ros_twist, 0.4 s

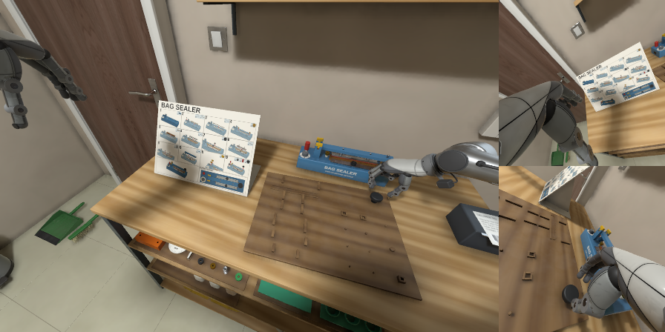R 625 -422 73, 3 3 -100, 72 69 4, 41, tips 14 22 134, 25 79 135, 7 80 135, -11 43 71. L 473 399 414, 0 0 -100, -100 0 0, 104, tips 9 10 133, 25 -112 135, 6 -113 135, -11 -113 131. Base. Camera 138 5 567, 76 5 -65, 6 -100 0

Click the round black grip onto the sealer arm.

right_twist: {linear: {x: 0.001, y: 0.002, z: -0.054}, angular: {x: 0.00, y: 0.02, z: -0.01}}
right_gripper: {position: 0.051}
right_thumb: {thumb_x: -0.001, thumb_y: -0.005, thumb_z: 0.000}
right_index: {index_x: 0.000, index_y: 0.003, index_z: 0.000}
right_middle: {middle_x: 0.000, middle_y: 0.005, middle_z: 0.000}
right_ring: {ring_x: 0.000, ring_y: 0.000, ring_z: 0.000}
left_twist: {linear: {x: 0.000, y: 0.000, z: 0.000}, angular: {x: 0.00, y: 0.00, z: 0.00}}
left_gripper: {position: 0.104}
left_thumb: {thumb_x: 0.000, thumb_y: 0.000, thumb_z: 0.000}
left_index: {index_x: 0.000, index_y: 0.000, index_z: 0.000}
left_middle: {middle_x: 0.000, middle_y: 0.000, middle_z: 0.000}
left_ring: {ring_x: 0.000, ring_y: 0.000, ring_z: 0.000}
cmd_vel: {linear: {x: 0.000, y: 0.000}, angular: {z: 0.000}}
